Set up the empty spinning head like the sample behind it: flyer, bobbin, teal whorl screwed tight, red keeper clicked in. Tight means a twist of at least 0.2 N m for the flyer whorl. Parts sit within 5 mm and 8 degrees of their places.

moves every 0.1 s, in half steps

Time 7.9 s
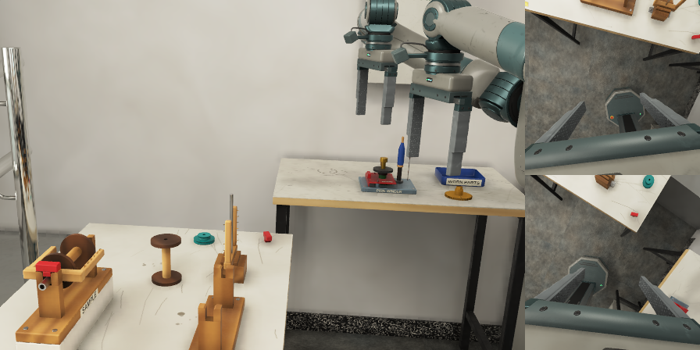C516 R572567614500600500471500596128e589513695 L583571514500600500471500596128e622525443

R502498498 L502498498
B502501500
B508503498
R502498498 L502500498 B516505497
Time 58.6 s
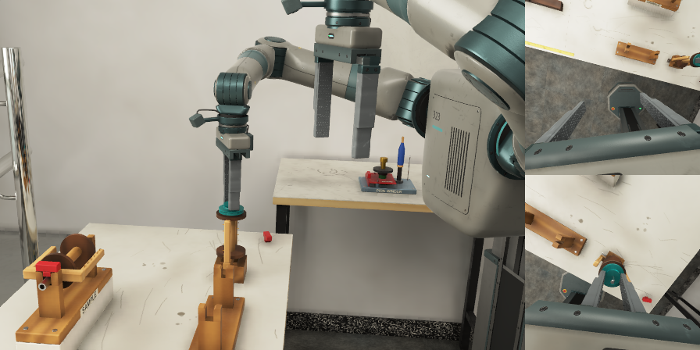C516 R485610562500600500479500598034e508531642 L530550462500600500470500595128e563508388

R502500500498628500500e500488496
R502500500498628500500
R502500500498628500500
R502500500500626500500e500488496
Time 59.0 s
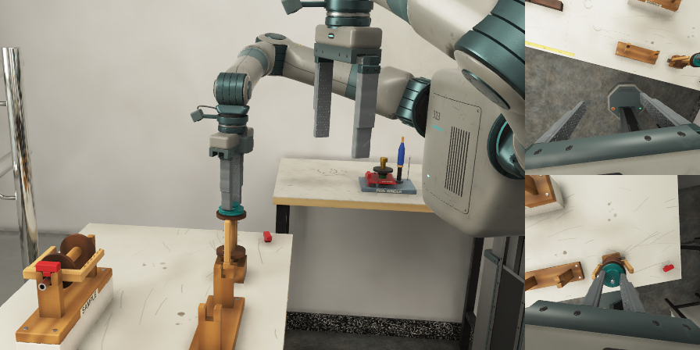C516 R485610562500600500550500587034e508529642 L530550462500600500470500595128e563508388

R502500500498626500500
R502500500498618500500
R502500500500608500500
R502500500500596500500e500490498
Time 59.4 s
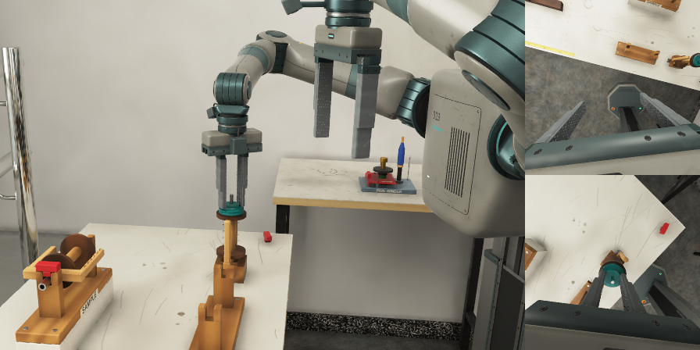C516 R485610561500600500593500537035e509527642 L530550462500600500470500595128e563508388

R502500500500586500500
R502498500500572500500
R502498500500558500500
R502498500500540500500
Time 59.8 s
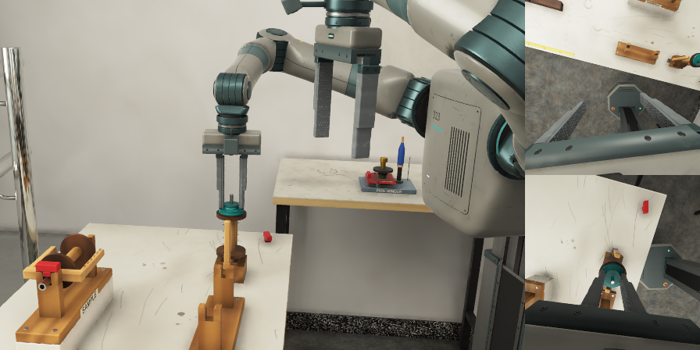C516 R485611561500600500600500496034e509526641 L530550462500600500470500595128e563508388

hold
hold
hold
hold
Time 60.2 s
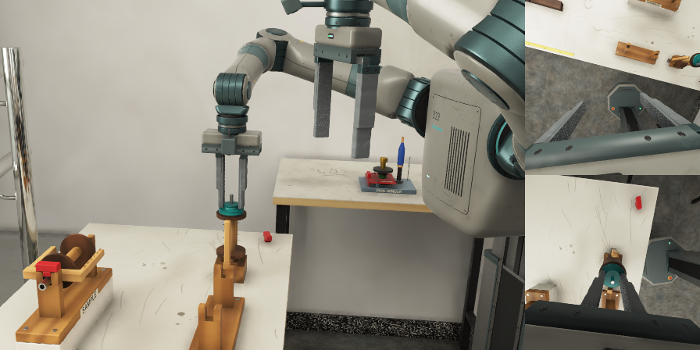C516 R485611561500600500599500487034e509526641 L530550462500600500470500595128e563508388

R502498500500504500527
hold
hold
hold
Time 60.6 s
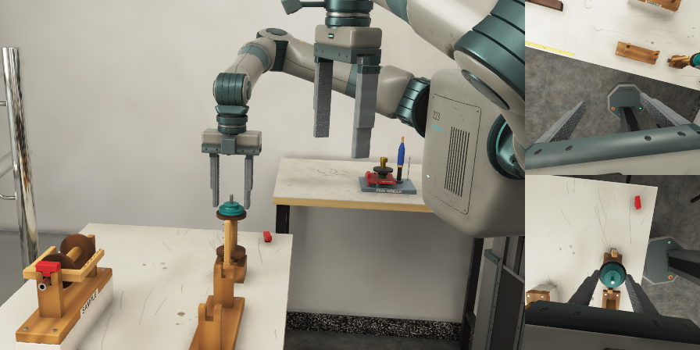C516 R485611562501600500599499486061e509526641 L530550462500600500470500595128e563508388

R504498500500494500540
R504498500500456502540
R504498500500414502536e498506500
R502498500500382500500
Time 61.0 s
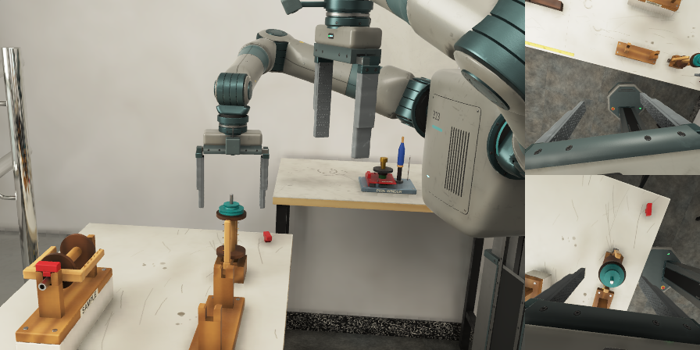C516 R485611562500600500599500515127e509526642 L530550462500600500470500595128e563508388

R502498500500368500500
R502500500500364500500e496514500
R502500502500368502500
R502500502501404504500
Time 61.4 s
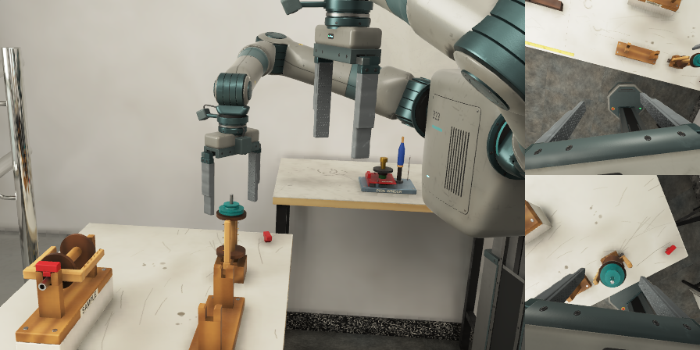C516 R485611562500600500562500579127e509528642 L530550462500600500470500595128e563508388

R502504500503442506500
R502512500506468513500
R502518500508476519500
R502524500509474523500
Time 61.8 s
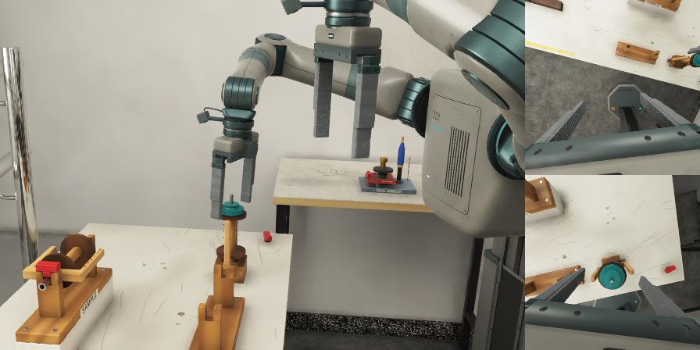C516 R485613562492600502543501590127e508529642 L530550462500600500470500595128e563508388

R502526502509472527500
R500528502509470529500
R500530500510468531500
R500530500510468531500e490510487
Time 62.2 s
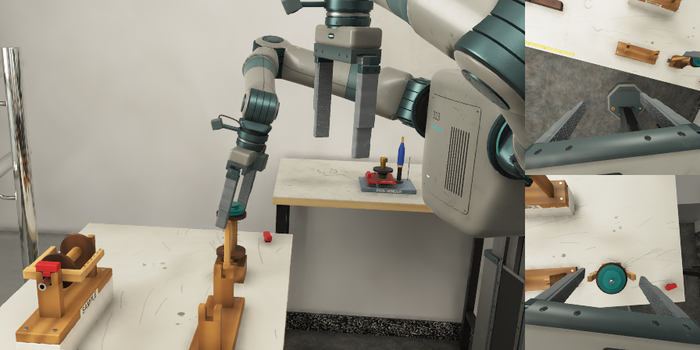C516 R484618562475597505526502596127e507531641 L530550462500600500470500595128e563508388

R500532498510468531500
R496544500507472527500
R492556499506478521500
R488558501504486515500
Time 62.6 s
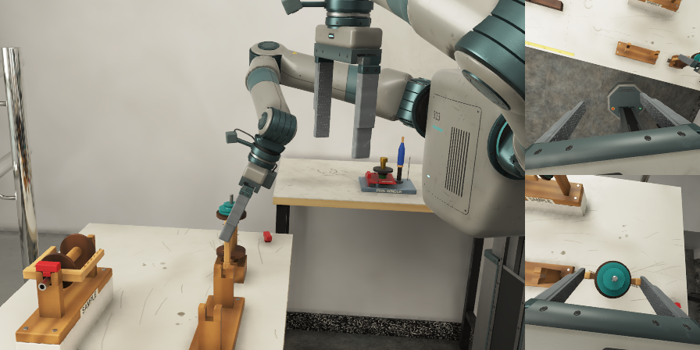C516 R483626562460592504511500599127e505535639 L530550462500600500470500595128e563508388

R488552501
R490538501
R496526501
R498514502
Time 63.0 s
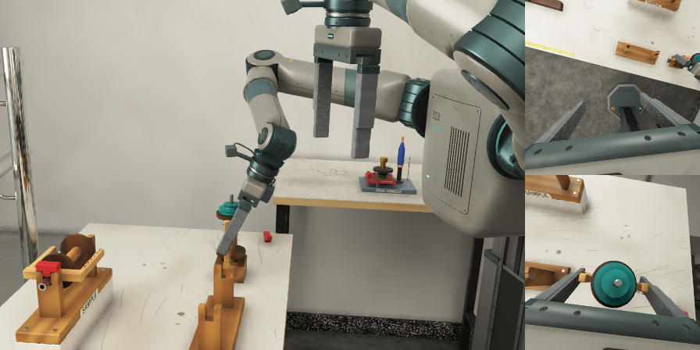C516 R481632562458591504509500600127e504540638 L530550462500600500470500595128e563508388

hold
hold
R502498500500500500473
hold
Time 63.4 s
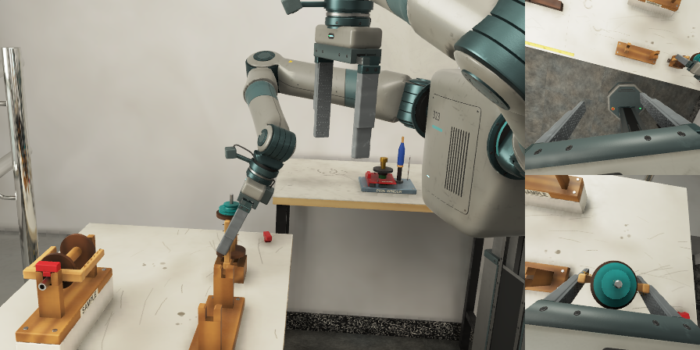C516 R481633562458591504509500600109e504541638 L530550462500600500470500595128e563508388

hold
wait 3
R502484498
R502466498e504474502
R502432500e511452507
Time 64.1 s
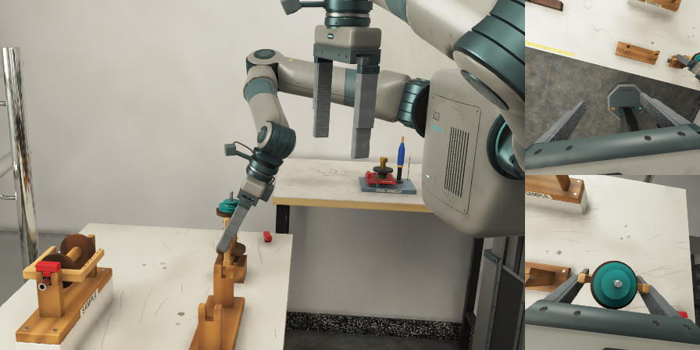C516 R481630562458591504509500600109e504540638 L530550462500600500470500595128e563508388

R502402500e518432514
R502374500e525420513
R504362499498502500500e530416516
R506376487491508493500e529430514
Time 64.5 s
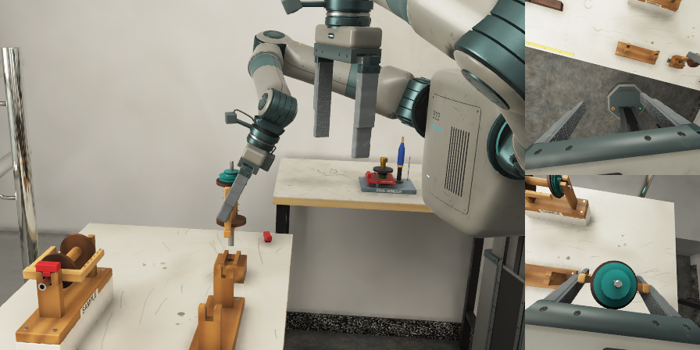C516 R481611562458591504510500600109e508527640 L530550462500600500470500595128e563508388

R505402472484516486500e519454508
R505446460476522479500e508480503
R506482452471526476500
R506506450469528474500
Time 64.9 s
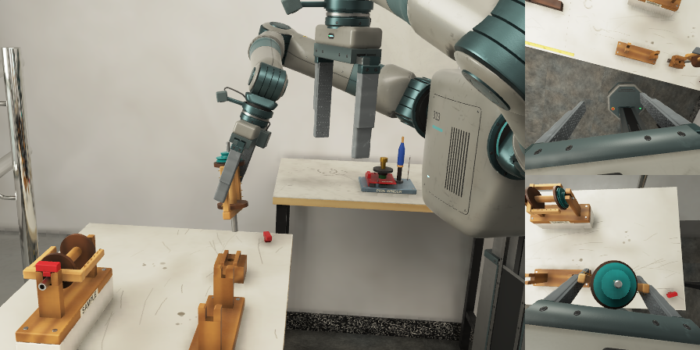C516 R482602555469595496523512597109e510522641 L530550462500600500470500595128e563508388

R508516449467528474500
R508518451467530474500
R508518449467530474500
R506516448469530474500
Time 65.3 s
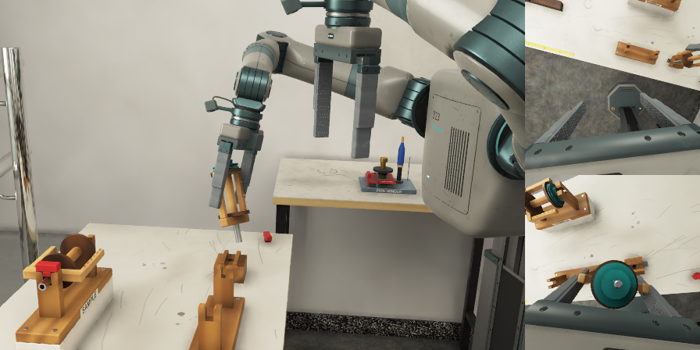C516 R483606547483597482541524588109e509528642 L530550462500600500470500595128e563508388

R506516448469528474500
R506514448467528474500
R504514448467528474500e495540505
R504514448467530474500e496538503
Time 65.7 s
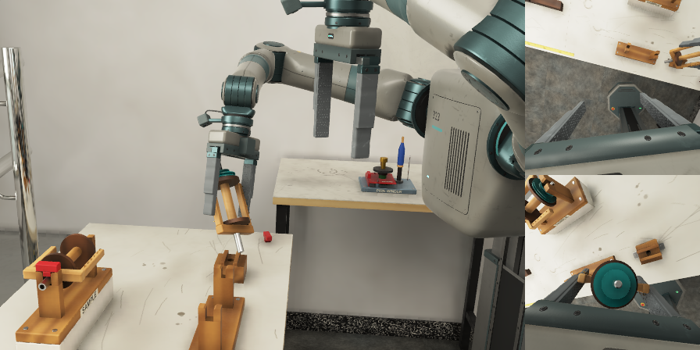C516 R483609538493594467559531574109e508534643 L530550462500600500470500595128e563508388

R506514448469530474500
R504512448469530474500
R504512448467530476500
R502512448467530474500
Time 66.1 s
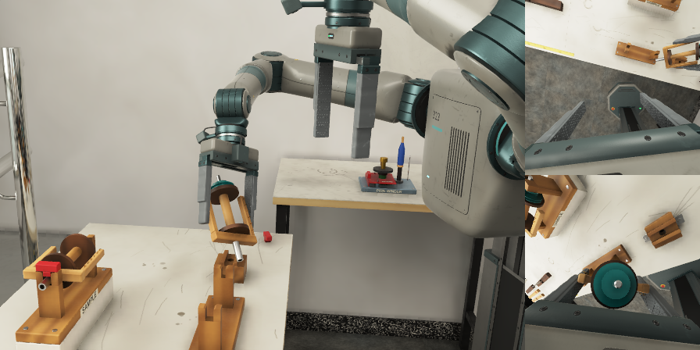C516 R484611529500587451576533557109e507541643 L530550462500600500470500595128e563508388

R502512448467528474500
R502512450467528474500
R502510450467528474500
R500510450467530474500
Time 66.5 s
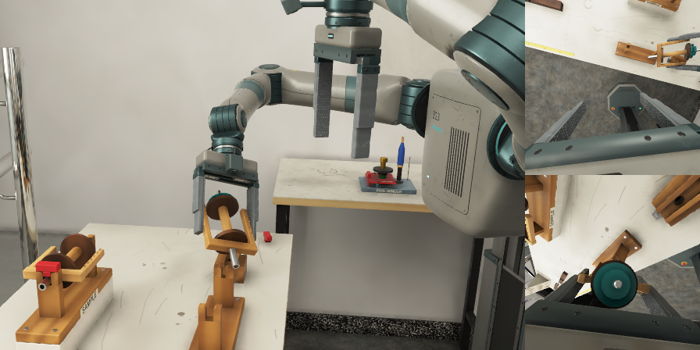C516 R484614521503576435588528537109e507549645 L530550462500600500470500595128e563508388

R500510450469530474500
R502510450469530474500e500548498
R500510450467530474500e499544494
R500510450467528474500e499550492
